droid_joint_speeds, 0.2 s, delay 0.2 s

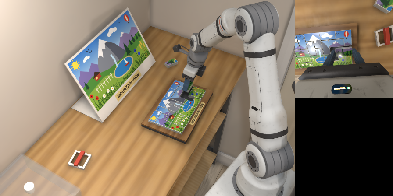R joints 28 25 115 10 34 -50, 504 -211 65, 13 4 -99, 24 -97 -1, 55. Torso joints 493. Base. Camera -88 724 1136, 45 -52 -73, -75 -66 0

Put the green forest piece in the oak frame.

[0.00, 0.01, 0.00, 0.00, -0.01, 0.00, 0.55, 0.000, 0.000, 0.000, 0.00]
